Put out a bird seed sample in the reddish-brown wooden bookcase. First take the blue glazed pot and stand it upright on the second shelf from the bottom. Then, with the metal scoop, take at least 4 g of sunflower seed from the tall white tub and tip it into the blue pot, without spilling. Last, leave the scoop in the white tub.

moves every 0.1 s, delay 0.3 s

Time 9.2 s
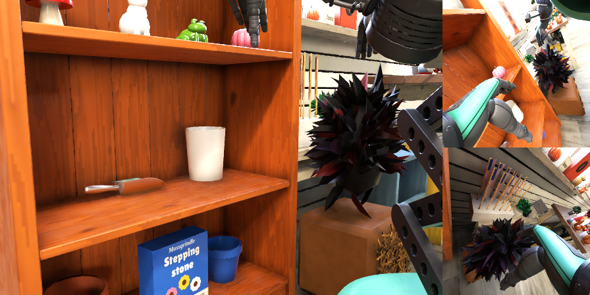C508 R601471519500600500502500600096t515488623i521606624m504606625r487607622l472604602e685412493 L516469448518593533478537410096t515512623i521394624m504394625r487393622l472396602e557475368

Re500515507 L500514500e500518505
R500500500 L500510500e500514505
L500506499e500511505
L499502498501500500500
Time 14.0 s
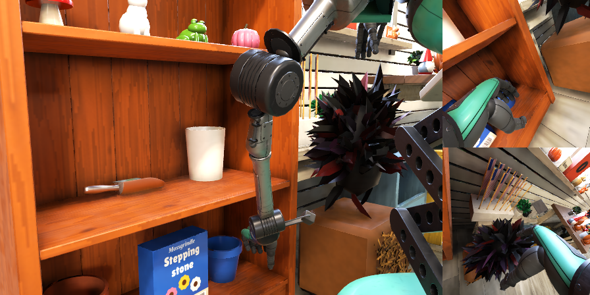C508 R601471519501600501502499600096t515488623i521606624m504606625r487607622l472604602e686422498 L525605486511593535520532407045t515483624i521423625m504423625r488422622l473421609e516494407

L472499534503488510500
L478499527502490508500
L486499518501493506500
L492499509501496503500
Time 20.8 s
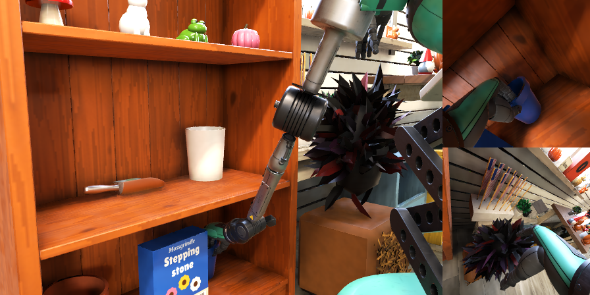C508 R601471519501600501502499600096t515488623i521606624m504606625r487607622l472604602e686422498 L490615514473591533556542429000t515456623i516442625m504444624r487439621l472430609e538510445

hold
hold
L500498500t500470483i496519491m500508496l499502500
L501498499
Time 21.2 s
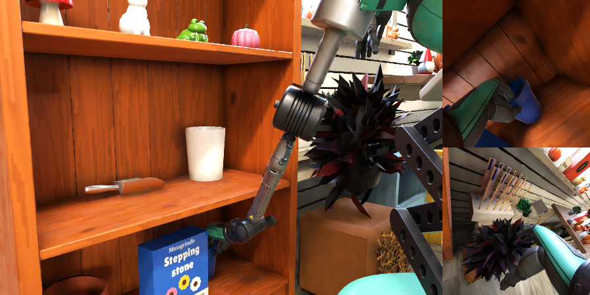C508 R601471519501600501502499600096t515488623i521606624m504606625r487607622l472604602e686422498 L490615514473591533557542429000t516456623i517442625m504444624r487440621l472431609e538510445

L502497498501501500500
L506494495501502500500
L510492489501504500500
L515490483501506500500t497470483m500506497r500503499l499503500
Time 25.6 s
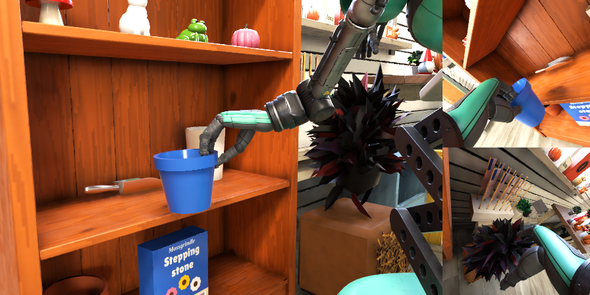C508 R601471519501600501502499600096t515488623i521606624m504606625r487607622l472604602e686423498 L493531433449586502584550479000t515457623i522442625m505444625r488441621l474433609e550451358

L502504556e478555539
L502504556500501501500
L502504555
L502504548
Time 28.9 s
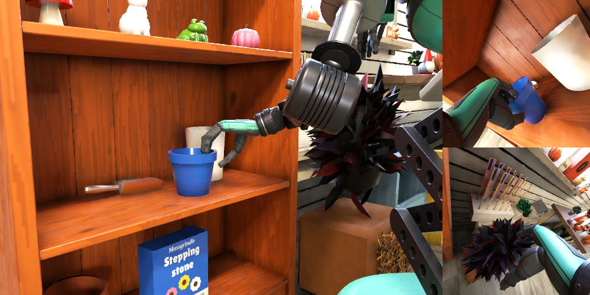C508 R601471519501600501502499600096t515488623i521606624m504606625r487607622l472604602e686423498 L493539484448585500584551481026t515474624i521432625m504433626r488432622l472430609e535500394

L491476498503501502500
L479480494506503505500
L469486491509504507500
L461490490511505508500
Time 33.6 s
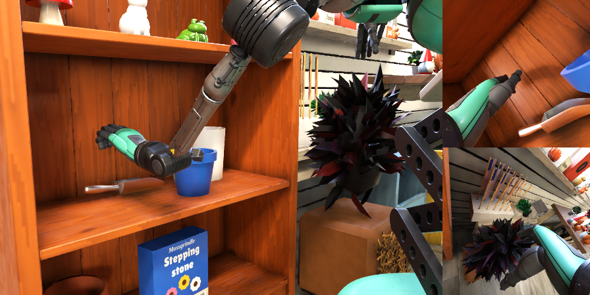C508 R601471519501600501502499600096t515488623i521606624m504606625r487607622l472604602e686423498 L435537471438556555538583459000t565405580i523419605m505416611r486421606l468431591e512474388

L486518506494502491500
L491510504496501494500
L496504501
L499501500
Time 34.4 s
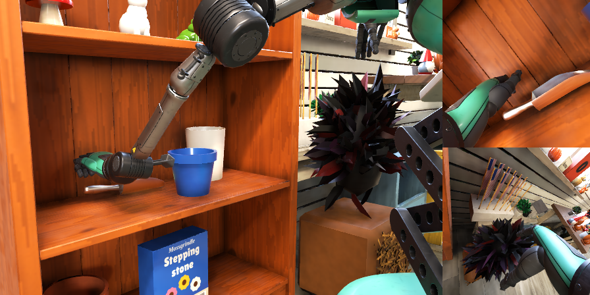C508 R601471519501600501502499600096t515488623i521606624m504606625r487607622l472604602e686423498 L423554475458576550549565442000t565405580i523419605m505416611r486421606l468431591e501473404

L500503500
L500508500
L500513500
L500517500499501500500
L500519500
L501519501
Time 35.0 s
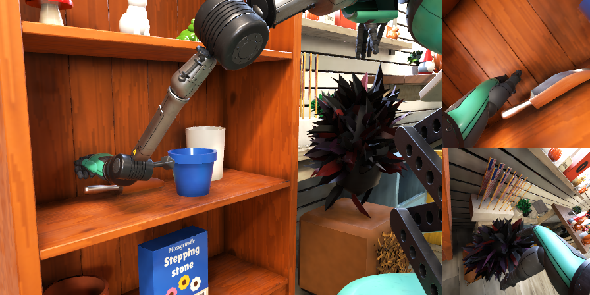C508 R601471519501600501502499600096t515488623i521606624m504606625r487607622l472604602e686423498 L423555475458576550549565442000t565405580i523419605m505416611r486421606l468431591e502475405

L501518501
L500515500
L500511500
L501511500
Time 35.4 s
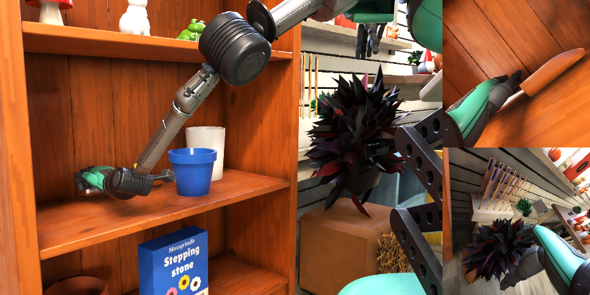C508 R601471519501600501502499600096t515488623i521606624m504606625r487607622l472604602e686423498 L422563475459577549549564441000t565405580i523419605m505416611r486421606l468431591e504482411

Lt503504504
L502508499
Lt506506505
Lt506507506
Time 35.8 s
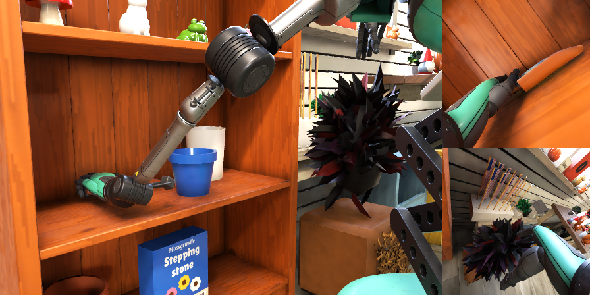C508 R601471519500600501502499600096t515488623i521606624m504606625r487607622l472604602e686423498 L422566475459576550549565442000t562401576i523419605m505416611r486421606l468431591e505486416

Li499508496m500509496l501506496
L501505499t505505504i499513493m500515492l502511493
L501503499t504504503i499513493m500502500l501510493
Li500511492m500496503l501509492
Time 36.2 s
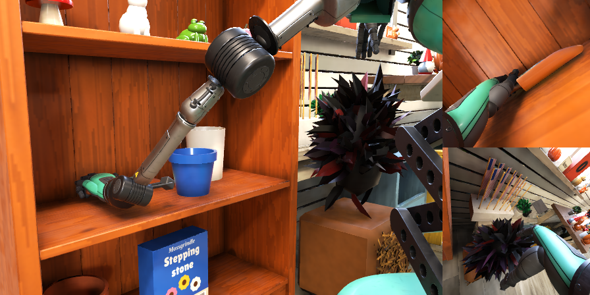C508 R601471519500600501502499600096t515488623i521606624m504606625r487607622l472604602e686423498 L422567475460576551550565442000t560400576i523419605m505416611r486421606l468431591e505486416

Li500510491l501508492
Li500508490l501507491
Li500507490l500505491
Li500499501l500504491
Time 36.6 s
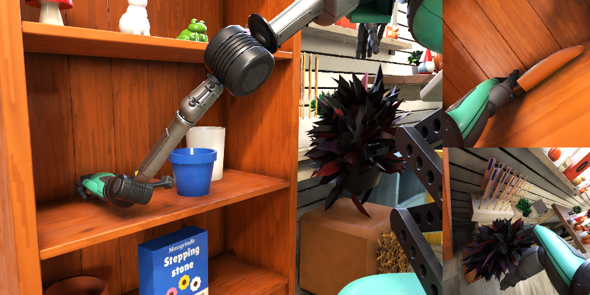C508 R601471519500600501502499600096t515488623i521606624m504606625r487607622l472604602e686423498 L422566475459576550550565442000t560401577i522433598m505423607r486421606l470442584e505485415

Ll500504491
L501503499l500504491
Ll500503491
Li500501499m500506496r501507495l501500500
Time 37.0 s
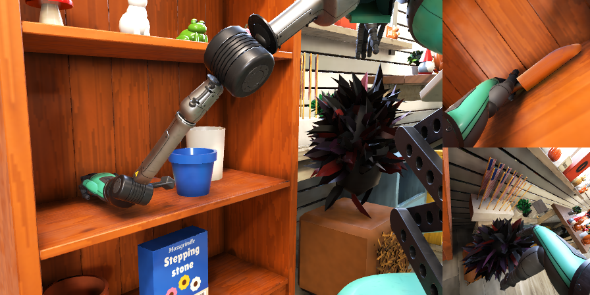C508 R601471519501600501502499600096t515488623i521606624m504606625r487607622l472604602e686423498 L422566475459576550550565442000t560400577i523443587m505418610r486421606l471450572e505486416

Li500502498m500507496l501500500
Li500502497m500507496r501507495
Li500503497m500507496r500506497
Li500503496m500507496r500506496l499500499
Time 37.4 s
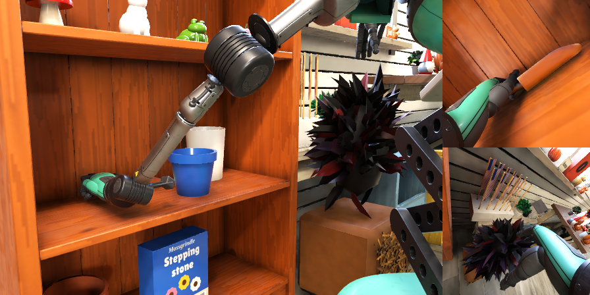C508 R601471519501600501502499600096t515488623i521606624m504606625r487607622l472604602e686423498 L422566475459576550550565442000t560401577i522439591m505419609r487423605l471455561e505486415

Li500503496m500507496r500506496
Lm500506496r500505497l500500499
Li500502497r500503498l500500499
Li500502497m500504497r500503498
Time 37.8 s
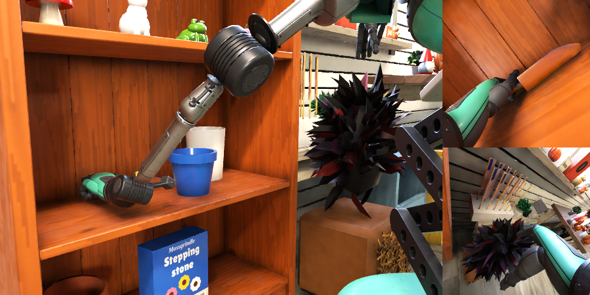C508 R601471519501600501502499600096t515488623i521606624m504606625r487607622l472604602e686423498 L422566475459576550549565442000t561401577i523443588m505427604r487432599l471454562e505486415

Lm500504497r500503498l500500499
Li500502497r500503498l500500499
Li500502497m500503497r500503498
Li500502497m500503497r500503498l500500499
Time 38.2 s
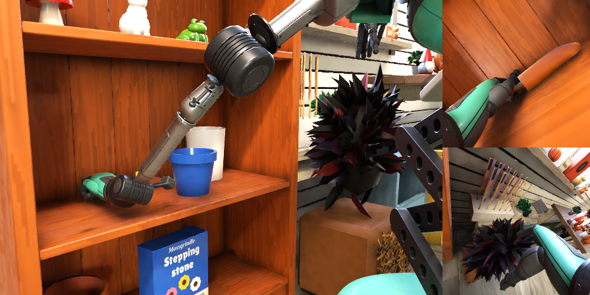C508 R601471519501600501502499600096t515488623i521606624m504606625r487607622l472604602e686423498 L422566475459576550549565442000t561401577i522445585m505432599r487436595l471454561e505486416

Li500502497m500503497r500503498l500500499
Li500502497m500503497r500503498
Li500502497m500503497r501502498l500500499
Li500501497m500503497r501502498
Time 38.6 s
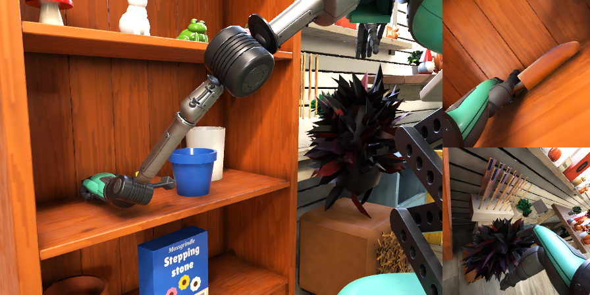C508 R601471519501600501502499600096t515488623i521606624m504606625r487607622l472604602e686423498 L422567475459576550549565442000t561401577i522448583m505436595r487439593l471454560e505486416

Li500501497m500503497r500502497l500500499
Lm500502497r500502497l500500499
Li500501497m500502497r500502497
Lm500502497r500502497l500500499
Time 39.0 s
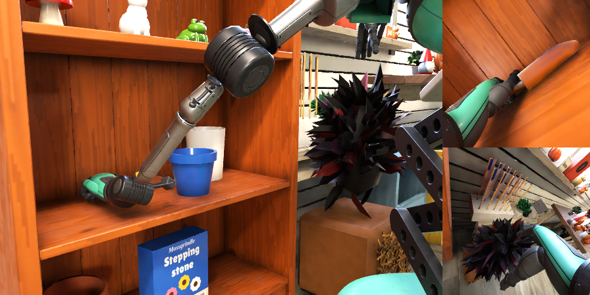C508 R601471519501600501502499600096t515488623i521606624m504606625r487607622l472604602e686423498 L422567475459576550549565442000t561401578i522450582m505440592r488442590l471454559e505486416

Lm500502497
Li500501497m500502497r500502497l500500499
Lm500502497
Lm500502497r500502497l500500499
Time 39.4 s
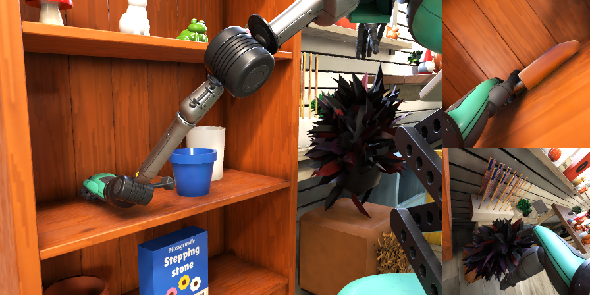C508 R601471519501600501502499600096t515488623i521606624m504606625r487607622l472604602e686423498 L422567475459576550549565442000t561401578i522450581m505443588r488445586l471454558e505486416

Li500501497m500502497r500502497
Lm500502497l500500499
Lm500501497r500501497
Li500501497m500501497r500501497l500500499
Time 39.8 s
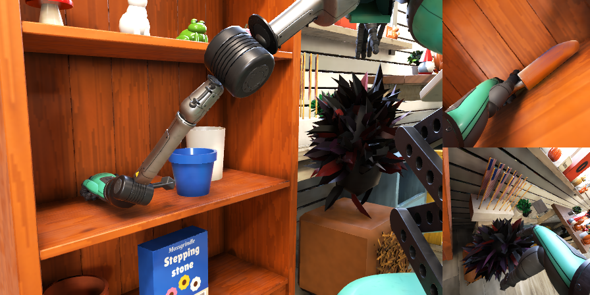C508 R601471519501600501502499600096t515488623i521606624m504606625r487607622l472604602e686423498 L422567475459576550549565442000t561401578i522450580m505445584r488447583l471454557e505486416

Lm500501497
Li500501497m500501497r500501497l500500499
L501502498i500501497m500501497
L501501498i500501497m500501497r500501497
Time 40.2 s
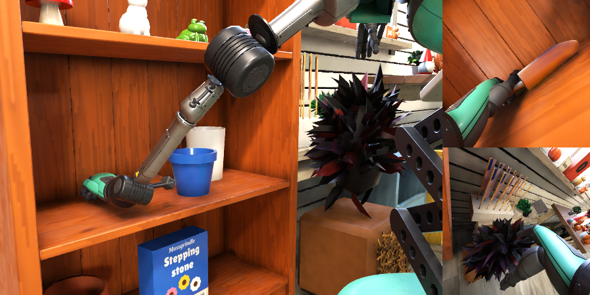C508 R601471519501600501502499600096t515488623i521606624m504606625r487607622l472604602e686423498 L422566475459576550549565442000t561401578i522451579m505446581r488448580l471454556e505486416

Li500501497m500501497r500501497l500500499
L500500499i500501497m500501497
L499499499i500501497m500501497r500501497
L499499499i500501497m500501497l500500499
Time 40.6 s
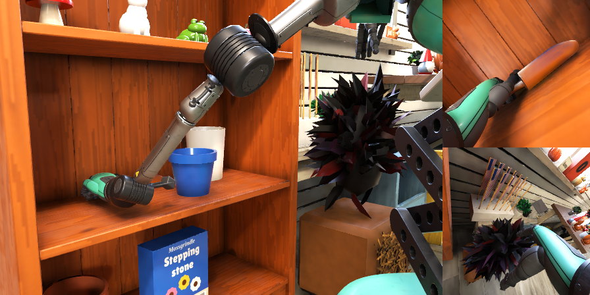C508 R601471519501600501502499600096t515488623i521606624m504606625r487607622l472604602e686423498 L423566475459576550549565442000t561401577i522452578m505447579r488449576l471454555e505485415

L499498499i500501497m500501497r500501497
L500498499i500501497m500501497
L500498499i500501497m500501497r500500497l500500499
L499497500i500501497m500501497r500500497
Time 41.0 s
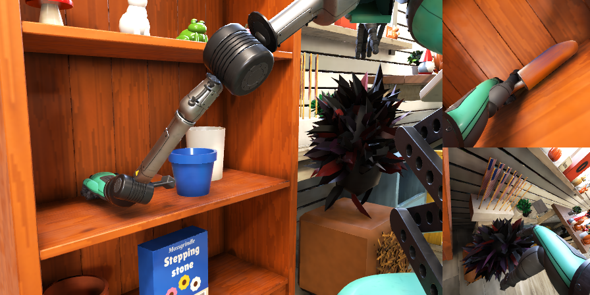C508 R601471519501600501502499600096t515488623i521606624m504606625r487607622l472604602e686423498 L423566475459576550549565442000t561401577i522453576m505448577r488450573l471454554e505485414

L499495499i500501497m500501497
L500493499i500501497m500501497r500500498
L500491499i500501497m500501497r500500498l500500499
L500490499i500500497m500500497r500500498e495488493
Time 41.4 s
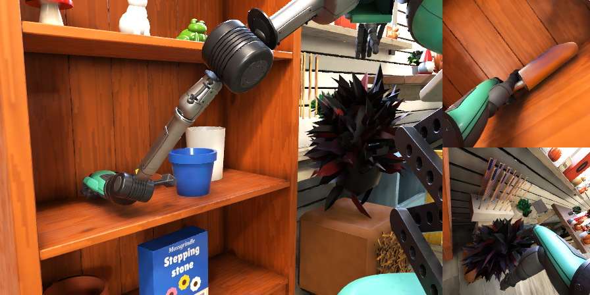C508 R601471519501600501502499600096t515488623i521606624m504606625r487607622l472604602e686423498 L423565475459576550549564442000t562402578i522455574m505449575r488451570l471455553e504483413

L500490499i500500497m500500497r500500498
L501490499i500500498m500500498
L501490499l500500501
L501490499r500500499
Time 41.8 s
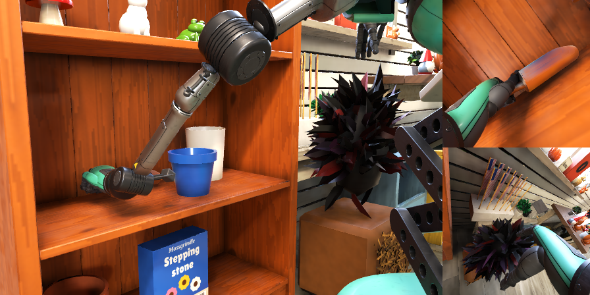C508 R601471519501600501502499600096t515488623i521606624m504606625r487607622l472604602e686423498 L423561475459577549549564441000t563403579i522457572m505451573r488452568l471455552e503480409

L501490499m500500498
L501491500i500499498
L500494500i500500497m500500497r500500498l500500498
L500496499
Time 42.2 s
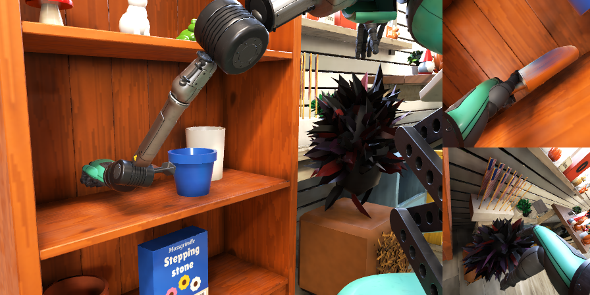C508 R601471519501600501502499600096t515488623i521606624m504606625r487607622l472604602e686423498 L423558474459577549549564441000t563403579i522457571m505452573r488452567l471455553e501475406

Lm500500497r500500498
Li501500497m500500497r500500498
hold
Li500500497m500500497r500500498
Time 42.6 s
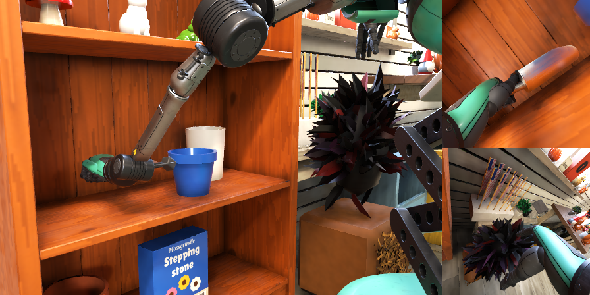C508 R601471519501600501502499600096t515488623i521606624m504606625r487607622l472604602e686423498 L423555474459577549549564441000t563403579i522458570m505452572r488453566l471455552e501473404

L500498500i500500497m500500497r500500498
L502493501501500501500i500500497
L504486502502500503500i500500497m500500496r500500498
L508475502504500506500i500500497r500500498
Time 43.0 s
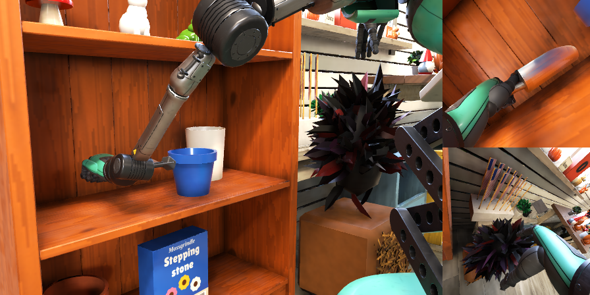C508 R601471519501600501502499600096t515488623i521606624m504606625r487607622l472604602e686423498 L423555474459577549549564441000t563403579i522458569m505453571r488453565l471455551e501473404

L512464504506500510500i500500497r500500498
L514456505508500512500i500500497m500500496r500500498e510491474
L515452505508500513500i500500497r500500497e509489476
L515450506508500514500i500500497
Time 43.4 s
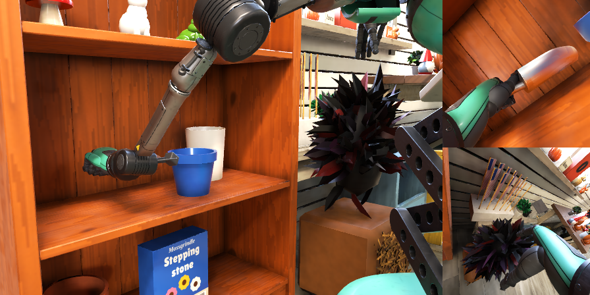C508 R601471519501600501502499600096t515488623i521606624m504606625r487607622l472604602e686423498 L425549475455573551545568443000t563403579i522460568m505455570r488455564l471455551e502471400

L516452507508500514500i500500497
L519455511509499513500i500500497m500499496r500499497
L523460514509497511500i500500497
L529467519509494510500i500500497m500499496r500499497e516519493
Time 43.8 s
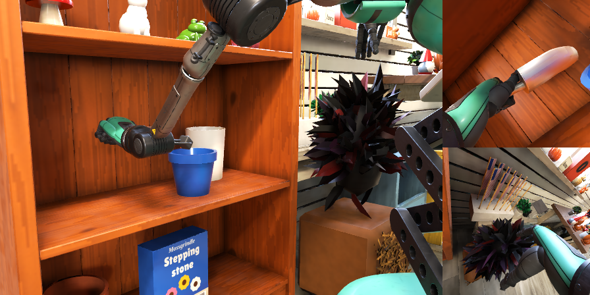C508 R601471519501600501502499600096t515488623i521606624m504606625r487607622l472604602e686423498 L430531477443560557533580449000t563404579i522461566m505456569r488456563l471455551e507466389

L535475523509492510500i500500497m500499496r500499497e516525499
L540482522508491510500i500500497e518532504
L542487519507490511500i500500497m500499496r500499497e519533506
L542492514505490511500i500500497m500499496e518530508
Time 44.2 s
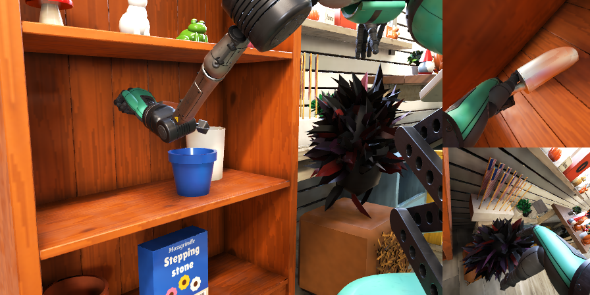C508 R601471519501600501502499600096t515488623i521606624m504606625r487607622l472604602e686423498 L440510484430539560518591462000t564404579i522462564m505457568r488456562l471455551e514470383

L539495509504491510500e516525509
L529497505502493508500i500499498m500499496r500499497
L517499503501496505500
L508500502
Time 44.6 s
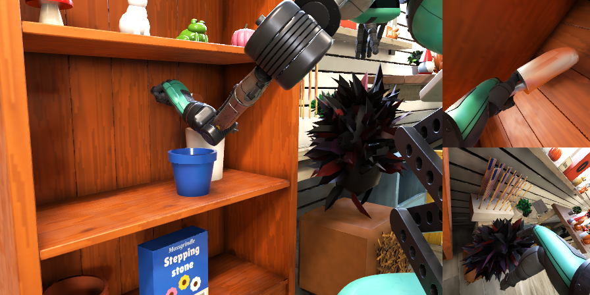C508 R601471519501600501502499600096t515488623i521606624m504606625r487607622l472604602e686423498 L457504491417521551508596473000t564404579i522463562m505457567r488457561l471455551e522484385

Lm500499496
hold
hold
L500500501498500500500m500499496
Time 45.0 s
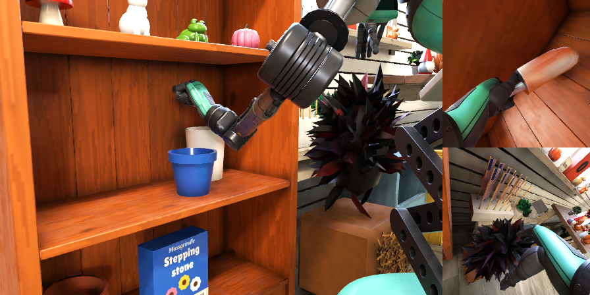C508 R601471519501600501502499600096t515488623i521606624m504606625r487607622l472604602e686423498 L466503493412513545502597475000t564404579i522463561m505458567r488458560l471455551e526489387

L501500503495500501500
L502501506491500501500
L503501509487500501500m500499496r500499497
L504502511484500501500
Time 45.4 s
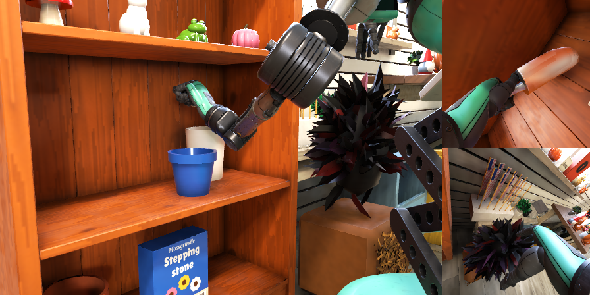C508 R601471519501600501502499600096t515488623i521606624m504606625r487607622l472604602e686423498 L466503493412514545501596474000t564404579i522463561m505458566r488458560l471455551e526489387

L504502513482501501500e495494499
L504502513482501501500e493494500
L504501513482501502500m500498496
L504501514482501502500
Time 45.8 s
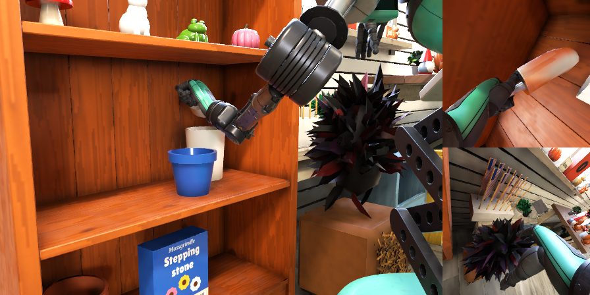C508 R601471519501600501502499600096t515488623i521606624m504606625r487607622l472604602e686423498 L467504497411520542500590457000t564404579i522463560m505459566r488458560l471455551e525488386

L505500515482501503500
L505499515482500504500
L504499516482501504500
L503500516482501504500
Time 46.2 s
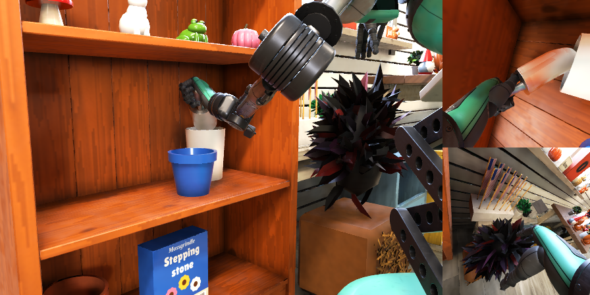C508 R601471519501600501502499600096t515488623i521606624m504606625r487607622l472604602e686423498 L468506503411529536497575434000t564404579i522463560m505459566r488459560l471455551e522486387

L503501516482501504500
L503504516482501504500
L503507516482501503500
L501510515482501503500
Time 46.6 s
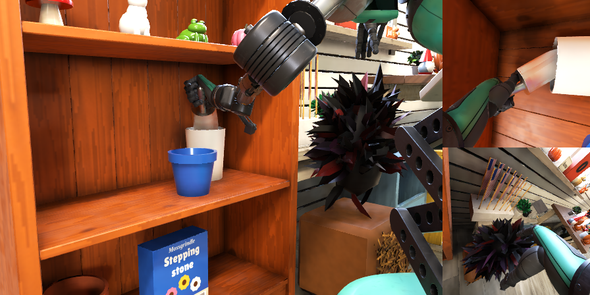C508 R601471519501600501502499600096t515488623i521606624m504606625r487607622l472604602e686423498 L470506509410532529494557418000t564404579i522463560m505459566r488459560l471455551e516484392

L500512514483500503500
L500515512485499502500
L500517510486499501500
L499516507487500502500
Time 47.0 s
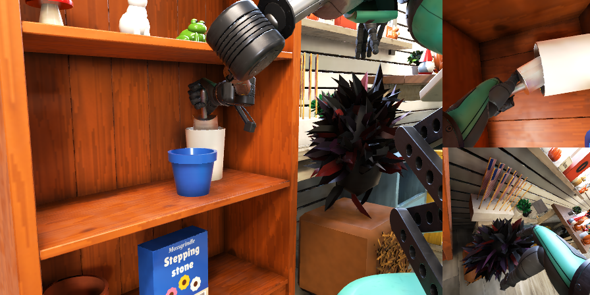C508 R601471519501600501502499600096t515488623i521606624m504606625r487607622l472604602e686423498 L471509516408534520490529405000t564404579i522463560m505459566r488459560l471455551e506478401

L499514506488500502500r499499497
L501510507491499501500
L502506509495499500500
L502503507
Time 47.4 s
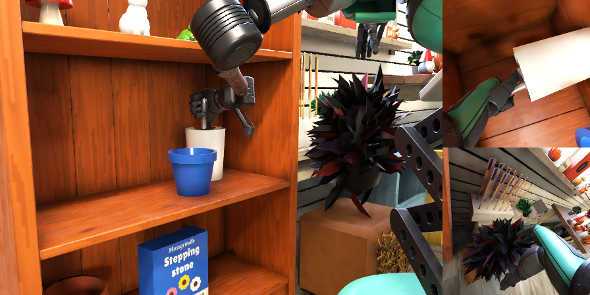C508 R601471519501600501502499600096t515488623i521606624m504606625r487607622l472604602e686423498 L470516520407534512490507401000t564404579i522463560m505459566r488459560l471455551e499474411

L501502504r500498497
L500501499
L499501496
L500501499502501499500
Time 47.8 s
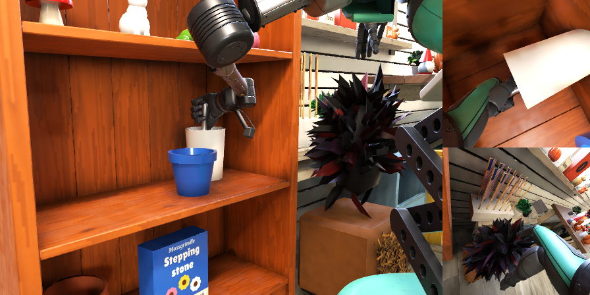C508 R601471519501600501502499600096t515488623i521606624m504606625r487607622l472604602e686423498 L471519524406534507491498400000t563403579i522463560m505459566r488459559l471455551e497473418

L502500503504501499500
L502497502509500498500
L501494498513500497500
L499490490516501496500
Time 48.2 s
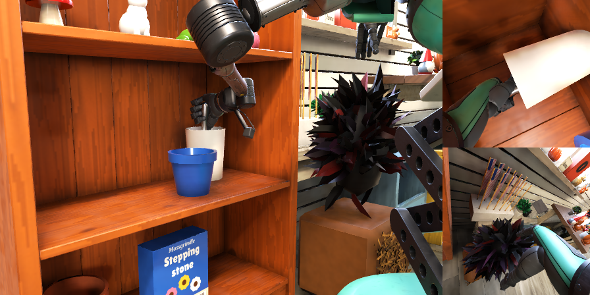C508 R601471519501600501502499600096t515488623i521606624m504606625r487607622l472604602e686423498 L471519523407535508491499400000t563403579i522463560m505459566r488459559l471455551e497473417

L498487484518501496500
L497486480519501496500
L497485479519500497500
L497485479518500497500
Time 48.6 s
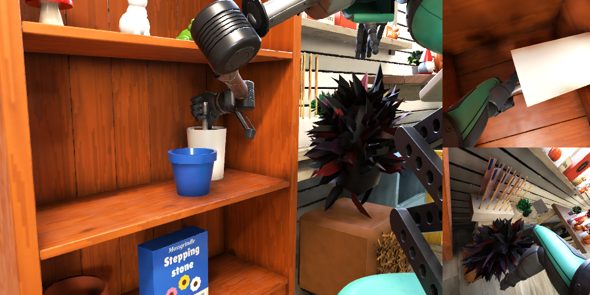C508 R601471519501600500502500600096t515488623i521606624m504606625r487607622l472604602e686423498 L471517523408537515490516402000t563404579i522463560m505459566r488459559l471455551e500476411

L498486481518499497500
L498490482519499497500
L498493483519499497500
L497497483518498496500
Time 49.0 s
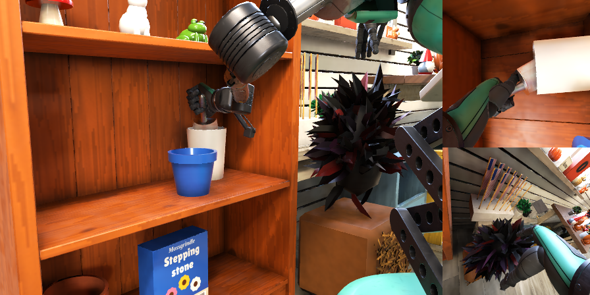C508 R601471519501600501502499600096t515488623i521606624m504606625r487607622l472604602e686423498 L470511514410536526491543410000t563404579i522463560m505459566r488459559l471455551e509480397

L496499484518498496500
L496501484519499496500
L497503485519499496500
L497504485518499496500
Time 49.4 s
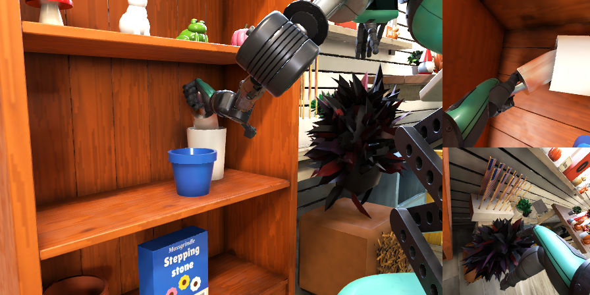C508 R601471519501600501502499600096t515488623i521606624m504606625r487607622l472604602e686423498 L469508507411532534495566425000t563404579i522463560m505459566r488459559l471455551e519486390

L497504487518499496500
L498505488517499496500
L498505489515499496500
L499503492511500497500
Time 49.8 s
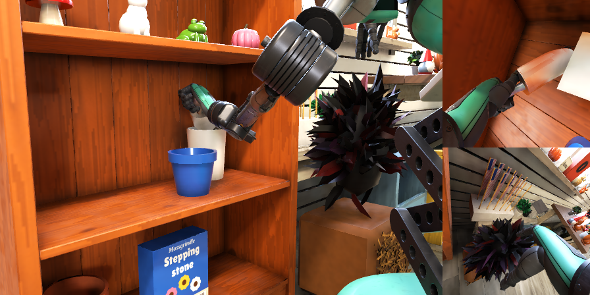C508 R601471519501600501502499600096t515488623i521606624m504606625r487607622l472604602e686423498 L468509500413527541500584445000t564404579i522463560m505459566r488459559l471455551e524488387

L499501495507500498500
L499501497503499499500
L500500499501499500500
hold
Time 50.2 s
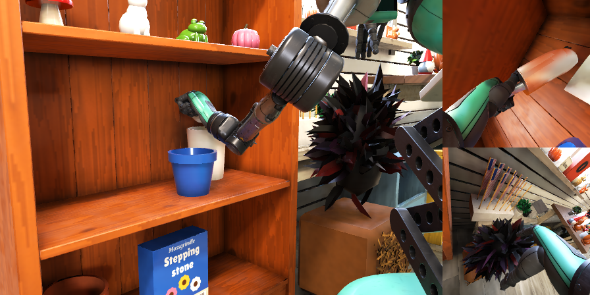C508 R601471519501600501502499600096t515488623i521606624m504606625r487607622l472604602e686423498 L467511496414521545505593465000t564404579i522463560m505459566r488459559l471455551e526491388

hold
hold
hold
hold
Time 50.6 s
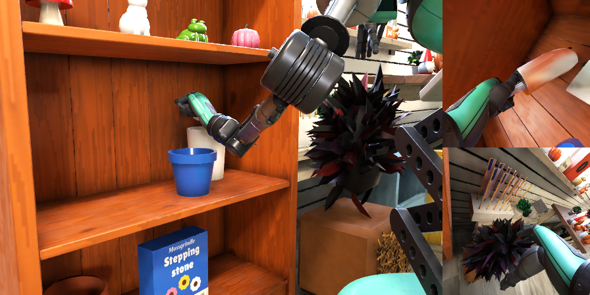C508 R601471519501600501502499600096t515488623i521606624m504606625r487607622l472604602e686423498 L467511495413520545505594468000t564404579i522463560m505459566r488459559l471455551e527491389

hold
L498499495500501499500
L496498490500502497500
L494497482499503495500
